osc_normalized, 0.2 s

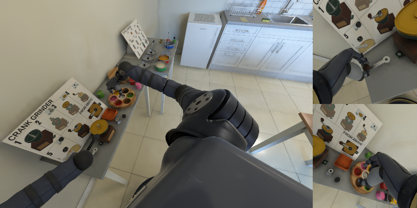R 605 -323 191, 0 0 -100, 95 30 0, 27, tips 15 17 124, 15 76 126, 7 43 74, -10 40 66, -21 40 59. L 484 45 56, -1 1 -100, -92 -39 1, 17, tips 15 -30 124, 24 -62 126, 6 -62 125, -10 -43 56, -22 -42 51. Base. Camera 95 -61 730, 37 -50 -78, -80 -59 0

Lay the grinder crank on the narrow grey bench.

[0.000, 0.000, 0.000, 0.000, 0.000, 0.000, 0.43, 0.000, 0.000, 0.000, 0.000, 0.000, 0.000, 0.000, 0.000, 0.000, 0.000, 0.000, 0.000, 0.000, 0.000, 0.000, 0.000, -0.002, -0.096, -0.003, -0.002, -0.006, 0.95, 0.000, 0.000, 0.000, 0.000, 0.000, 0.000, 0.000, 0.000, 0.000, 0.000, 0.000, 0.000, 0.000, 0.000, 0.000, 0.000, 0.000, 0.000]
